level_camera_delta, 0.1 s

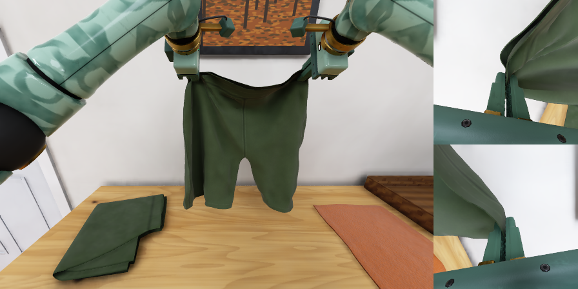R 239 -32 474, -2 45 89, 2 -89 45, 3. L -61 -33 470, 1 45 89, 0 89 -45, 4. Base. Head 0 20. Camera 1276, 0 34 94, 100 0 0

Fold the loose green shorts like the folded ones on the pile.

R504501531506500500497 L500501531506500499496 B500500500 E500501
